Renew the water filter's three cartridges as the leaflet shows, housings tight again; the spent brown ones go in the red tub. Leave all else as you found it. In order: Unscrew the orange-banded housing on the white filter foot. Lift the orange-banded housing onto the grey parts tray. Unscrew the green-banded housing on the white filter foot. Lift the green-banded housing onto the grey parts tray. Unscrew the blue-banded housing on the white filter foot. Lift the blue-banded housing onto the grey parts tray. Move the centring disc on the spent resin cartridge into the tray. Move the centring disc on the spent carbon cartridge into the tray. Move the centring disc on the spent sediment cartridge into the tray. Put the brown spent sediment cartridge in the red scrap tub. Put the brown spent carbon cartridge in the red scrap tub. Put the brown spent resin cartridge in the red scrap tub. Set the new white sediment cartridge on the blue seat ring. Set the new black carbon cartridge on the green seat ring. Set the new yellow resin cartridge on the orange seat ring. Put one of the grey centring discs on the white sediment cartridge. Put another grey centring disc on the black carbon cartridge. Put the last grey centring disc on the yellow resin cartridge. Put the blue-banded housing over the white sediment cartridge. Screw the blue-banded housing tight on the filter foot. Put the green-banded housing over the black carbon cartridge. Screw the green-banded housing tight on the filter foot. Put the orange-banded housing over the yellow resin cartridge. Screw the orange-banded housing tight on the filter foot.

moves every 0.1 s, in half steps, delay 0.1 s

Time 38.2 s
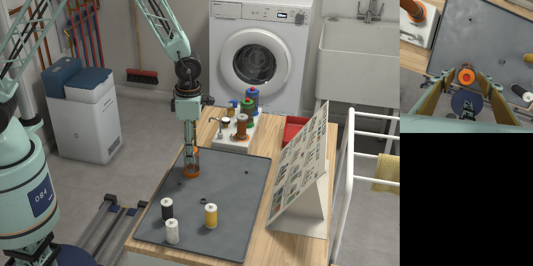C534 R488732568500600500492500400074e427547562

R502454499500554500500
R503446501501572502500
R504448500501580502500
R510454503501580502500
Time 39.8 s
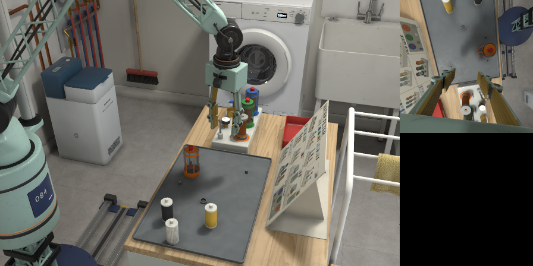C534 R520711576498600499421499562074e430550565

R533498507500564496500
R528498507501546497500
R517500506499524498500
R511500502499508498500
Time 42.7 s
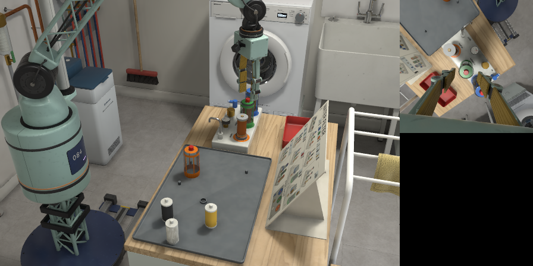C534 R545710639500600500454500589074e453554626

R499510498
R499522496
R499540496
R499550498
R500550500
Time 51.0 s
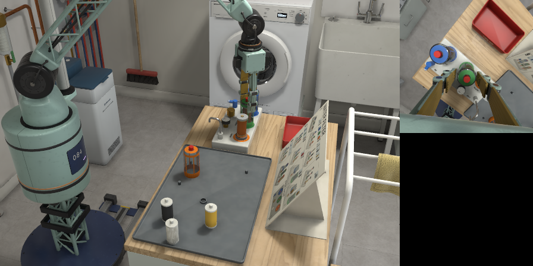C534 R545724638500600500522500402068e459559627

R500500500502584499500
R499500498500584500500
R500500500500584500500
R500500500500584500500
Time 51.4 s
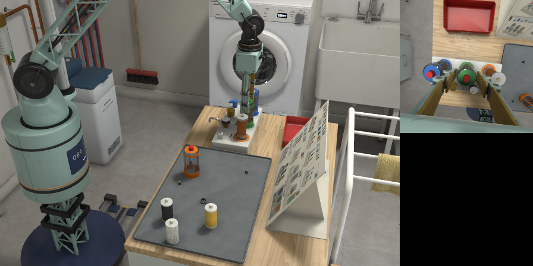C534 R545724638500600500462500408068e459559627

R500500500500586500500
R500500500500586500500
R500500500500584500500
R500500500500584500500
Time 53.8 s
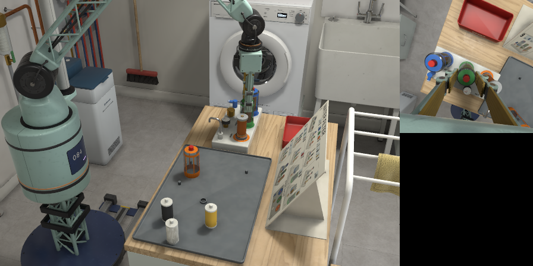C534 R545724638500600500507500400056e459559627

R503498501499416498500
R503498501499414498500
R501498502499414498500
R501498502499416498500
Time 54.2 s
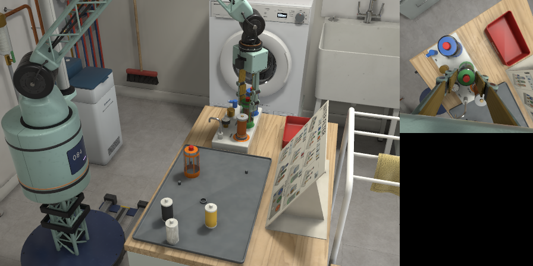C534 R545724638499600500564501423056e459559627

R501498502499414498500
R501498502499414498500
R501498502499416498500
R501498502499416498500
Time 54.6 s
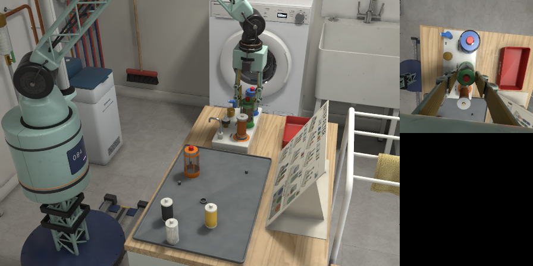C534 R545723638499600500597501474056e459559627

R501498502499414498500
R501498502499414498500
R501498502501416497500
R501498502501416497500
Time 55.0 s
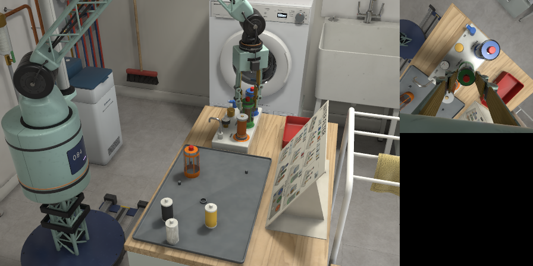C534 R545723638499600500594501535056e459559627

R501498502502414499500
R499498503502414499500
R499498503502418499500
R499498503501432497500
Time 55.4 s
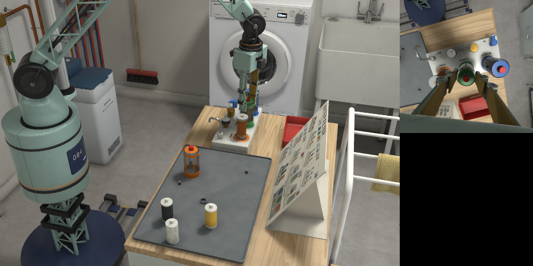C534 R545723638499600500556501583056e459559627

R499498503501452497500
R500498500502474499500
hold
hold
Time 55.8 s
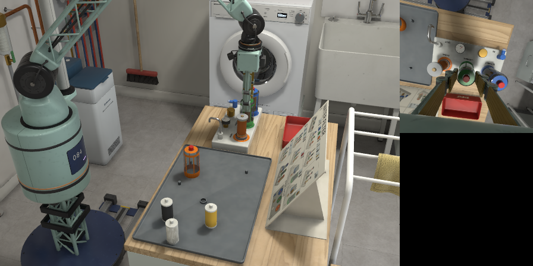C534 R545723638500600499522501597056e459559627

R499500503
R500500500500500500500
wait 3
R500500500500502500511
R500500500500506500500
R498500501502518499500
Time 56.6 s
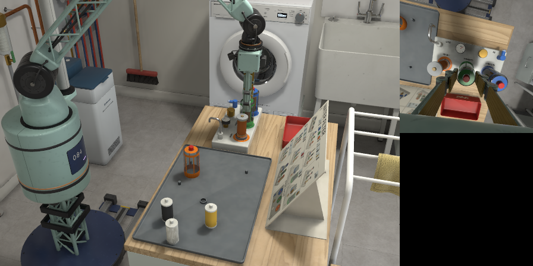C534 R545723638499600500522500598059e459559627

R498500501502536499500
R499498498500558500500
R502498499500576500500
R500500500500584500500
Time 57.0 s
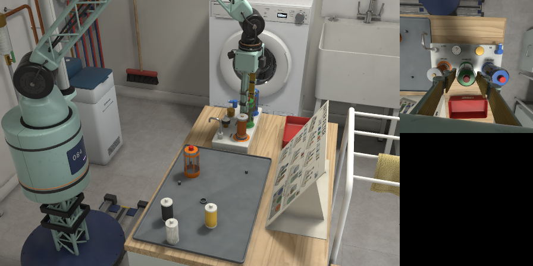C534 R545723638500600500545500589068e459559627

R500500500500586500500
R500500500500584500500
R500500500500584500500
R500500500500584500500
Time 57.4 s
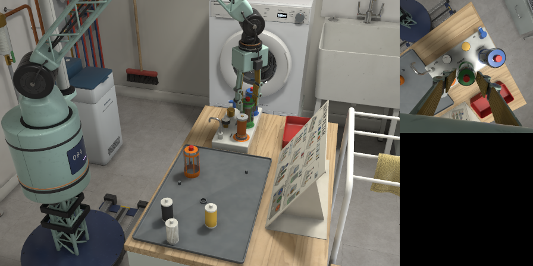C534 R545723638500600500588500547068e458559627

R500500500500584500500
R500500500500584500500
R500500500500584500500
R500500500500586500500
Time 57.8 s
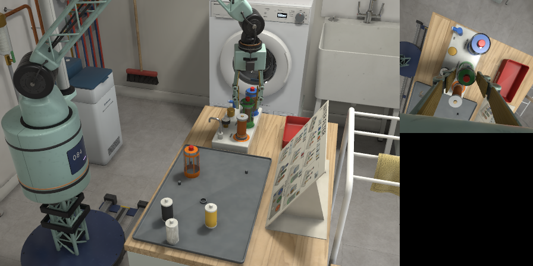C534 R545723638500600500599500488068e458559627

R500500500500586500500
R500500500500584500500
R500500500500584500500
R500500500500584500500
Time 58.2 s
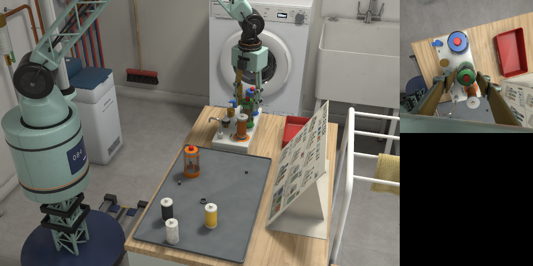C534 R545723638500600500574500433068e458559627

R500500500502584499500
R500500500502584499500
R500500500500586500500
R501500502501584502500
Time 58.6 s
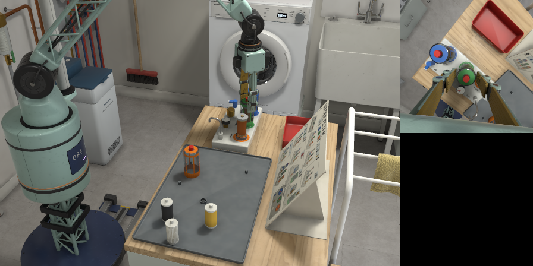C534 R545723638501600500522500402068e458559627

R501500502501584502500
R499500498500584500500
R500500500500584500500
R500500500500584500500
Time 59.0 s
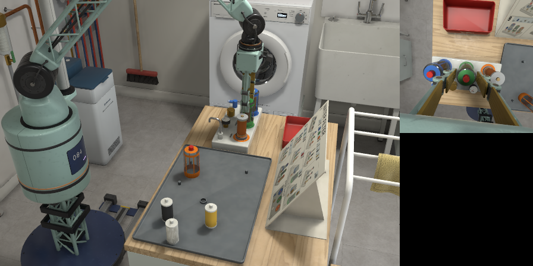C534 R545723638500600500462500408068e458559627

R500500500500584500500
R500500500500586500500
R500500500500586500500
R500500500500584500500
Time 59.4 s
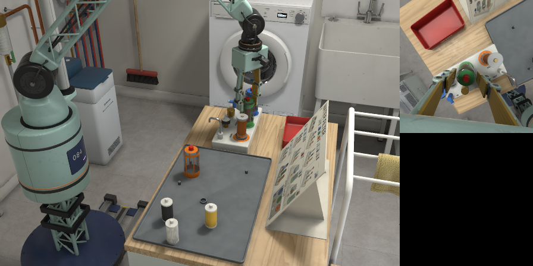C534 R545723638500600500415500447068e458559627

R500500500500580500500
R500500500500566500500
R500500500500550500480
R500500500500528500500
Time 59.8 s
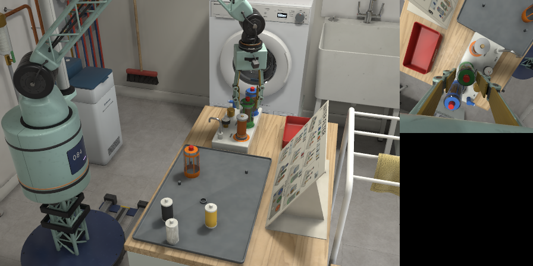C534 R545723638500600500400500500068e459559627

R500500500500508500500
R500500500500484500500
R500500500500464500500
R500500500500440500500
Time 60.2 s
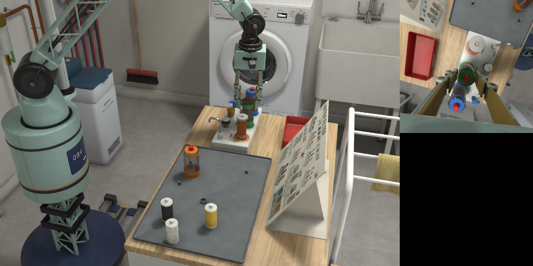C534 R545723638500600500400500509056e459559627

R500500500500424500500
R500500500500416500500
R500500500500414500500
R500500500500414500500
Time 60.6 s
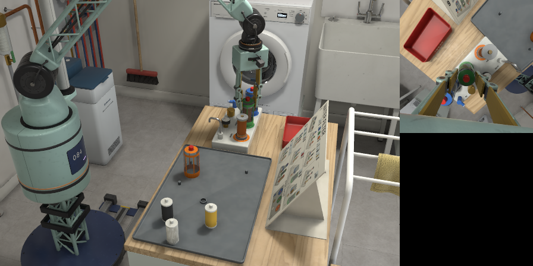C534 R545723638500600500408500460056e459559627

R500500500500416500500
R500500500500416500500
R500500500500416500500
R500500500500414500500
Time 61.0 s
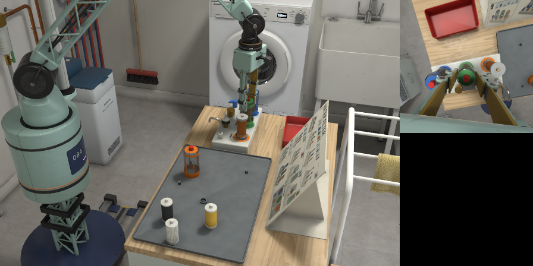C534 R545723638500600500448500415056e458559627

R500500500500414500500
R500500500500414500500
R500500500500416500500
R500500500500416500500
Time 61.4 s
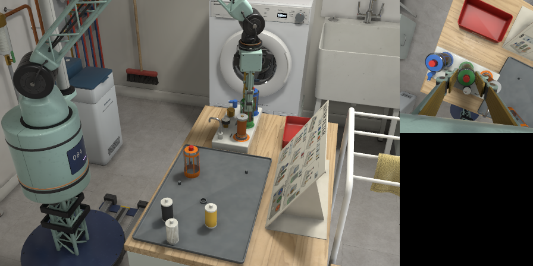C534 R545723638500600500508500400056e458559627

R500500500500414500500
R500500500500414500500
R500500500500416500500
R500500500500416500500
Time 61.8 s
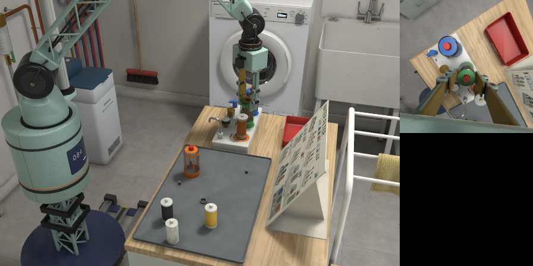C534 R545723638500600500564500423056e458559627

R500500500500416500500
R500500500500414500500
R500500500500414500500
R500500500500416500500
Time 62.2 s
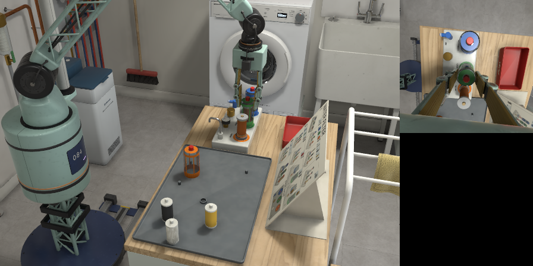C534 R545723638500600500597500474056e458559627

R500500500500416500500
R500500500500416500500
R500500500500414500500
R500500500500414500500
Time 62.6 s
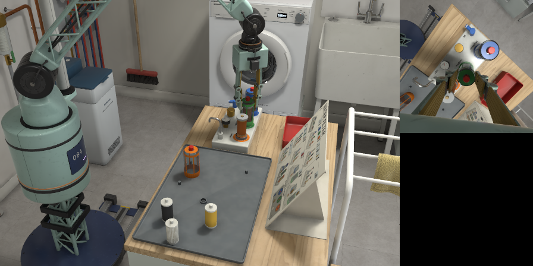C534 R545723638500600500594500534056e458559627

R500500500500414500500
R500500500500416500500
R500500500500418500500
R500500500500432500500
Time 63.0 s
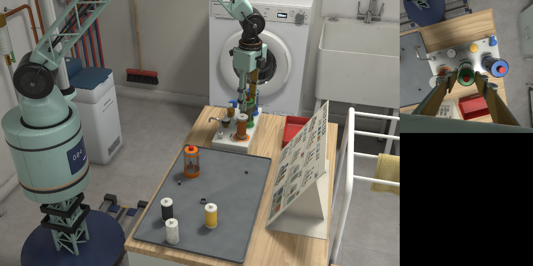C534 R545723638500600500556500583056e458559627

R500500500500450500500
R500500500500474500500
hold
hold
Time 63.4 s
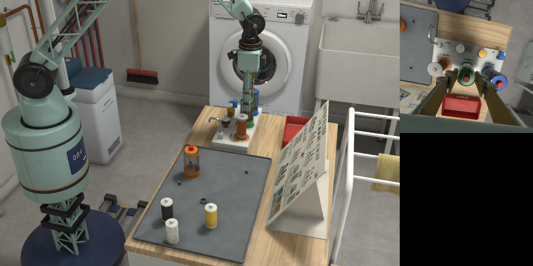C534 R545723638499600500522500597056e458559627

R500500500500500500512
R500500500500504500500
R500500500500520500500
R502500499500538500500
R502500499500558500500
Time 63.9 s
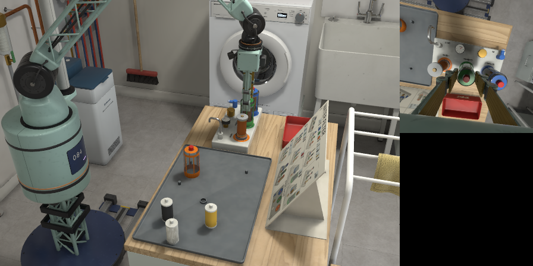C534 R545723638500600500527500596056e458559627

R502500499500574500500
R500500500500584500500
R500500500500586500500
R500500500500586500500
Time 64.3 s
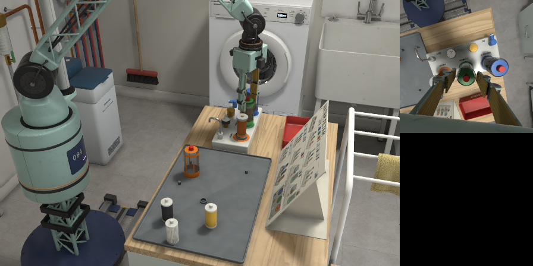C534 R545723638500600500570500572068e458559627

R500500500500586500500
R500500500500584500500
R500500500500584500500
R500500500500584500500
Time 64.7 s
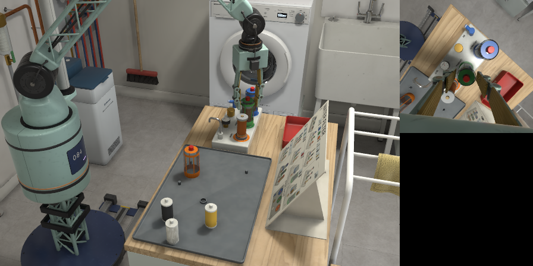C534 R545723638500600500598500518068e458559627

R500500500500584500500
R500500500500584500500
R500500500500584500500
R500500500500584500500
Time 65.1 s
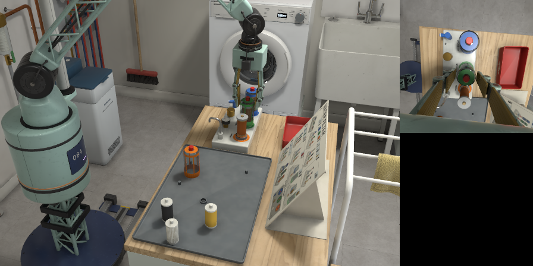C534 R545723638500600500591500458068e458559627

R500500500500584500500
R500500500500586500500
R500500500500586500500
R500500500500584500500
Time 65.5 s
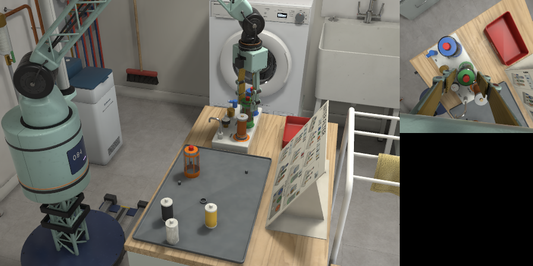C534 R545723638500600500550500413068e458559627

R500500500500584500500
R500500500500584500500
R500500500502584499500
R500500500502584499500
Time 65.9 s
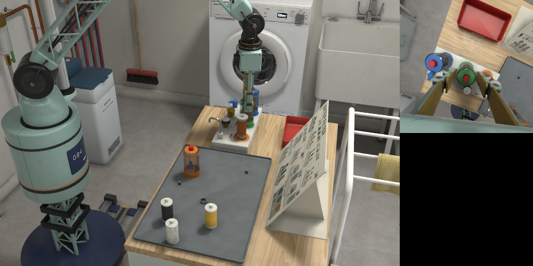C534 R545723638500600500491500400068e458559627

R500500500500584500500
R501500502500584500500
R500500500500584500500
R500500500500584500500
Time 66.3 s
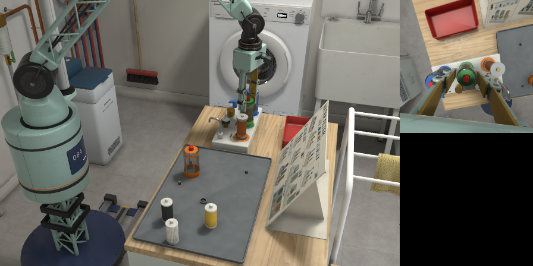C534 R545723638500600500435500424068e458559627

R500500500500584500500
R500500500500584500500
R500500500500582500500
R500500500502568499500
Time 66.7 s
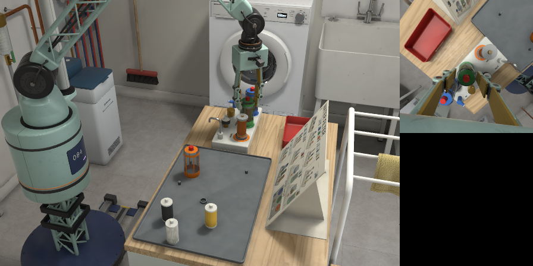C534 R545723638500600499403500475068e458559627

R500500500502550499480
R499500498500528500500
R500500500500508500500
R501500502500484500500
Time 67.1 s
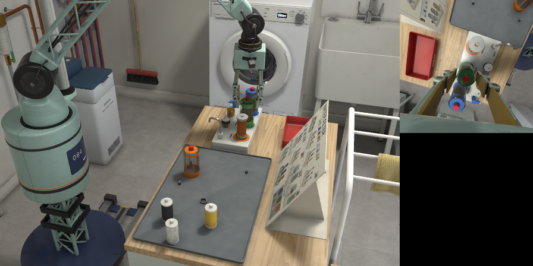C534 R545723638500600500401500513059e458559627

R501500502500464500500
R501500502500440500500
R500500500500422500500
R500500500500414500500
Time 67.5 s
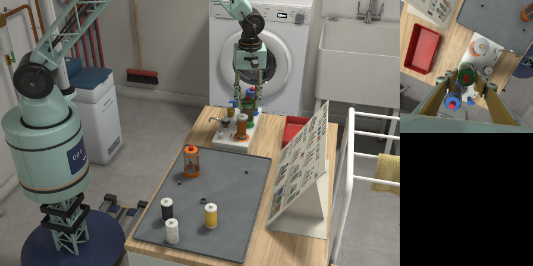C534 R545723638500600500400500490056e458559627

R500500500500414500500
R500498500500416500500
R500498500500416500500
R500498500500414500500
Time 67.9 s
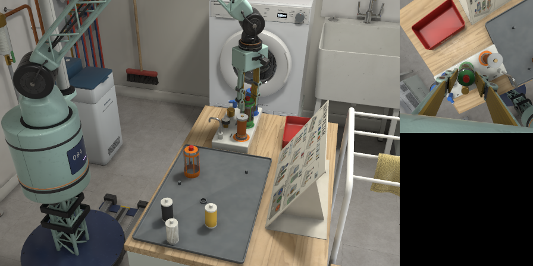C534 R545722638500600500425500434056e458559627

R500498500500414500500
R500498500499416498500
R500498500499416498500
R500498500499414498500
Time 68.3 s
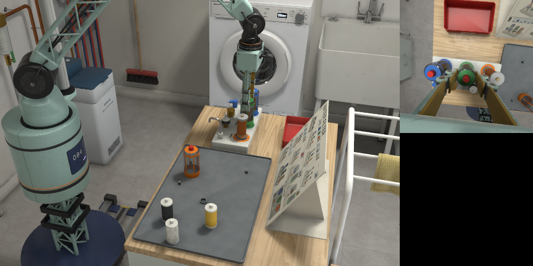C534 R545722638500600500476500403056e458559627

R500498500498414501500
R500498500498416501500
R500498500498416501500
R500498500498414501500
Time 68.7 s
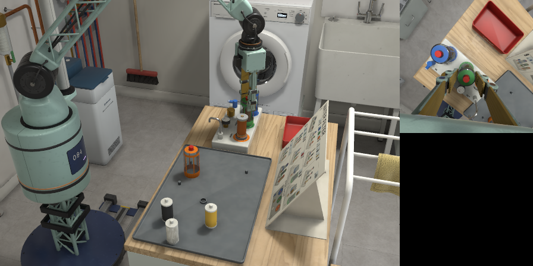C534 R545722638500600501537500407056e458559627

R499498498500414500500
R499496498499416498500
R499496498499416498500
R500496500497414499500
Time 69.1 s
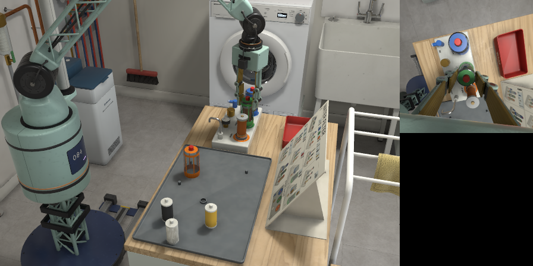C534 R545722638500600501584501446056e458559626

R499496498497414499500
R499496498497416499500
R499496498499416498500
R501496497499414498500
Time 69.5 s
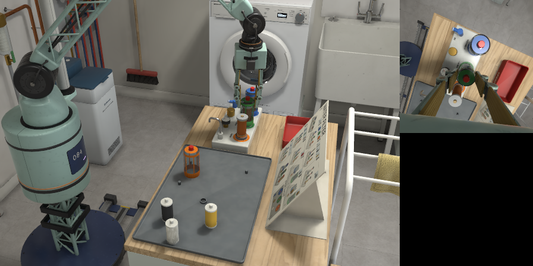C534 R545722638499600500600501504056e458559627

R501496497499414498500
R501496497499414498500
R502496499499416498500
R502496499499416498500
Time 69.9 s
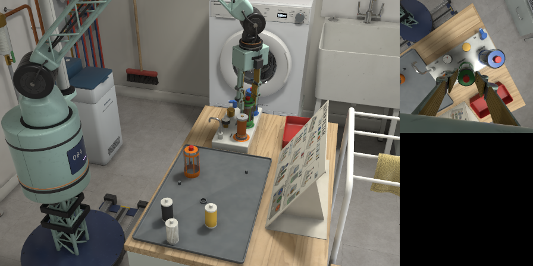C534 R545722638499600500579501562056e458559627

R502496499499418498500
R501496497499432498500
R500496500501450497500
R500498500501474497500
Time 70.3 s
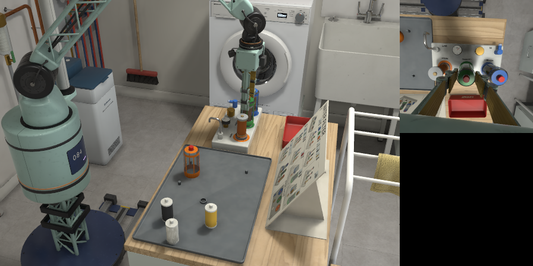C534 R545722638499600500533500594056e458559627

R500498500500490500500
R500500500
hold
R500498500
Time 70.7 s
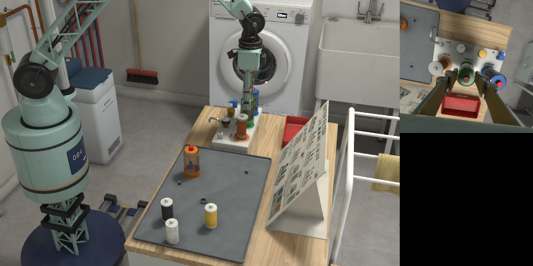C534 R545721638500600500521500598056e458558627

R500486500
R500468500500504500500
R500438500500518500500
R500414500500536500500
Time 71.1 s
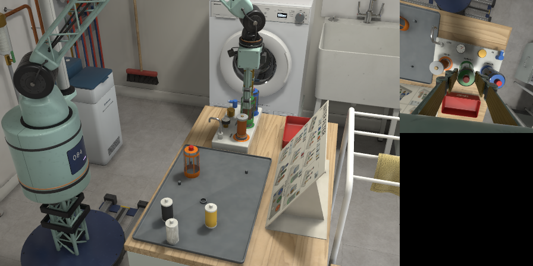C534 R545719638500600500522500597056e456557627

R498400501500560500500
R499400496501578502500
R500420477501586502500
R499444451501586502500
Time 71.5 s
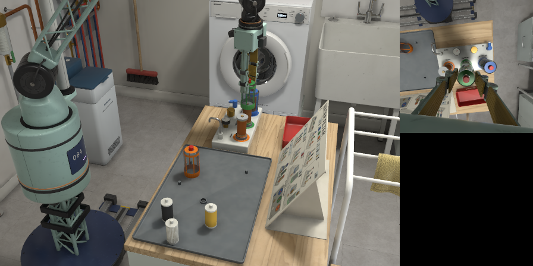C534 R545700638501600500558499581056e447549625

R496468420501586502500
R492484398501586502500
R494496387501586502500
R494500387498588501500
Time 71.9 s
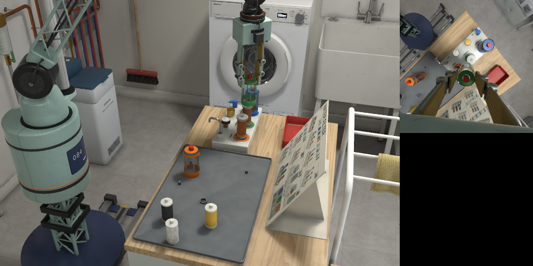C534 R544691624500600501595500532056e443545618

R494508398496588501500
R493520413496586501500
R496548427496584501500
R497574433496586500500
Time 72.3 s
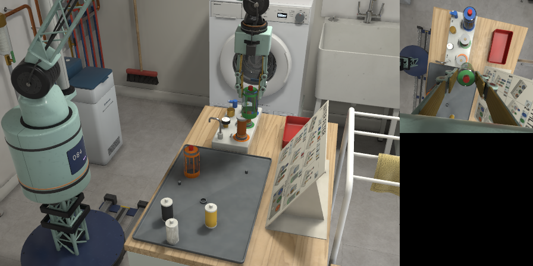C534 R543693602500600502595501470056e444546607

R495592436497586499500
R496594437497586499500
R497590446497586499500
R496586455497586499500
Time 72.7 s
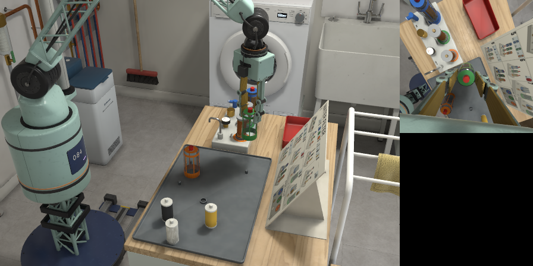C534 R543710589500600501560501420056e451552599

R496576467497586499500
R499566479497584499500
R500556489497568499500
R499544498497550499500
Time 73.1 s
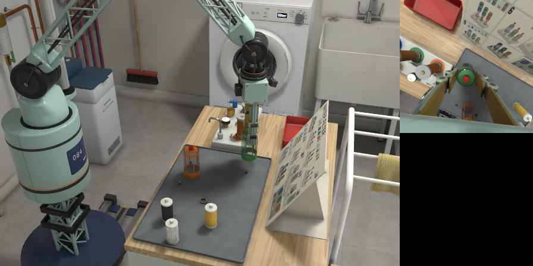C534 R542726581500600501501501400056e459560594

R498530501499526498500
R501518502500510500500
R500506500
hold
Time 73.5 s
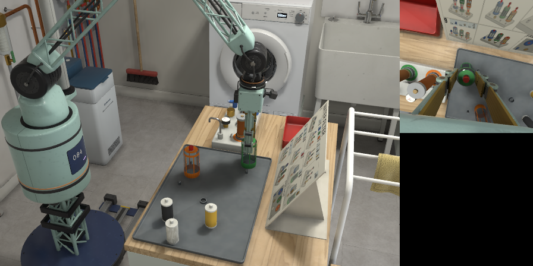C534 R542733581500600500478500402056e462563594

hold
R500502500499498498517
hold
hold
